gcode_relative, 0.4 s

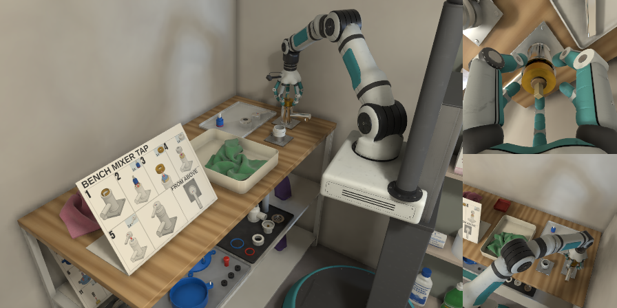R 540 -437 124, 0 -1 -100, -18 -98 1, 68, tips 0 -42 147, 40 -13 147, 25 34 146, -25 34 147, -40 -13 147. Base. Camera -78 1151 871, 43 -73 -53, -87 -50 -1

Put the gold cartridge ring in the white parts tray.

G91 G1 X0.1 Y0.5 Z-0.1 A0.2 B-0.5 C-43.6 S67.7
